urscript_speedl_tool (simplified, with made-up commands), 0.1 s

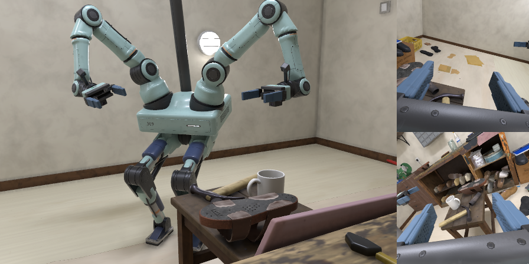R -311 102 1137, 69 11 -71, -70 35 -63, 94. L 191 104 1085, -82 8 -56, -56 -1 83, 94. Camera 811, 0 20 98, 100 2 0

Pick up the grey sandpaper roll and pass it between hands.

right: speedl(in_tool([0.000, 0.000, 0.000, 0.00, 0.00, 0.00]), a=5)
right: rq_move(0)
left: speedl(in_tool([-0.048, -0.037, 0.077, 0.09, -0.44, -0.14]), a=5)
left: rq_move(0)
